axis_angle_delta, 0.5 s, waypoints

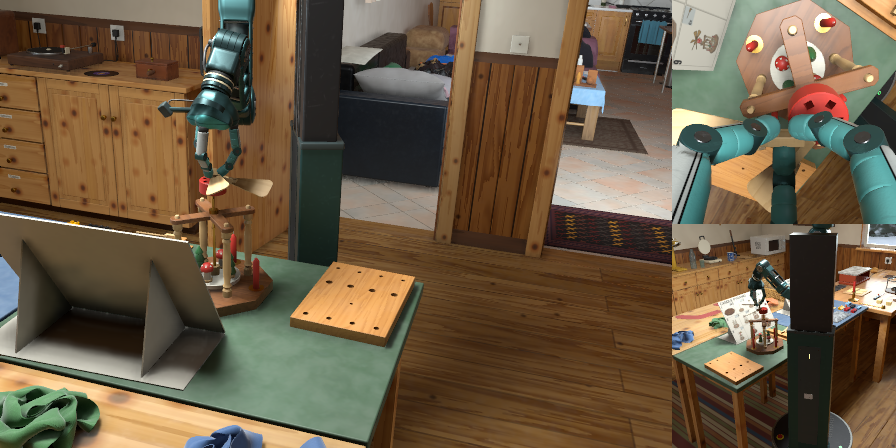R 145 373 1074, 4 -2 -100, -45 -89 0, 11, tips 0 -12 152, 11 7 152, -14 8 153. Base. Camera 137 1682 1502, -17 -91 -38, -98 17 5

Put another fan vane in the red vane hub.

position: 0.0 -0.1 -0.2; rotation: 0.49 0.86 -0.13 3.0; gripper: 0.0; thumb: 0.0 0.1 -0.1; index: -0.2 0.2 -0.1; middle: 0.6 -0.4 -0.4
base: 0.0 0.0 0.0
